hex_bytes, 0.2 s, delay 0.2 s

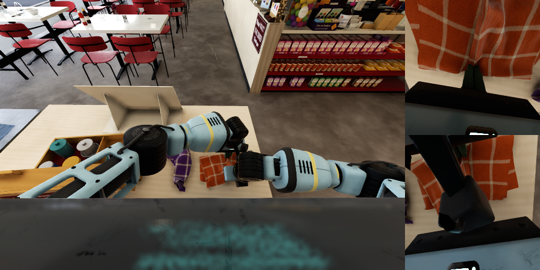R 129 579 242, -3 96 26, 100 1 7, 3. L 118 608 360, 0 100 8, -100 0 1, 2. Base. Head 0 52. Camera 623, 0 78 62, 100 0 0

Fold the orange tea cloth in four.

81380080D800800800F307E580780A800800800FF9800800800800800
